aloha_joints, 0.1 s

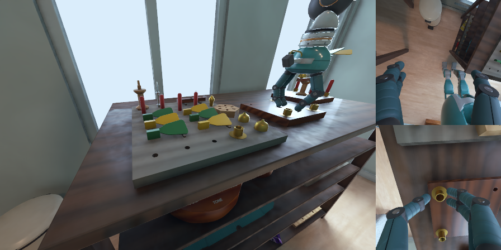R joints 104 130 -101 121 98 -67 23, 301 -522 67, 3 -1 -100, 97 -23 3, 31, tips 0 -24 145, 12 24 146, -12 24 146. L joints 114 74 -53 98 -72 115 -33, 472 243 299, 0 0 -100, 0 -100 0, 126, tips 0 75 145, 12 -74 147, -12 -74 147. Torso joints 409. Base. Head -35 25. Camera 175 -53 170, 74 -52 -42, -57 -82 0
[1.987, 1.287, -0.922, 1.712, -1.248, 2.007, -0.577, 1.00, 0.000, 0.075, 0.145, 0.012, -0.074, 0.147, -0.012, -0.074, 0.147, 1.814, 2.278, -1.771, 2.117, 1.710, -1.163, 0.409, 0.25, 0.000, -0.024, 0.145, 0.012, 0.024, 0.146, -0.012, 0.024, 0.146, 0.409, 0.000, 0.000, 0.000, -0.611, 0.437]

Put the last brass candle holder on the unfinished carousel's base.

[1.986, 1.286, -0.922, 1.712, -1.249, 2.007, -0.578, 1.00, 0.000, 0.075, 0.145, 0.012, -0.074, 0.147, -0.012, -0.074, 0.147, 1.870, 2.253, -1.725, 2.228, 1.696, -1.247, 0.567, 0.25, 0.000, -0.025, 0.145, 0.012, 0.024, 0.146, -0.012, 0.024, 0.146, 0.409, 0.000, 0.000, 0.000, -0.609, 0.437]
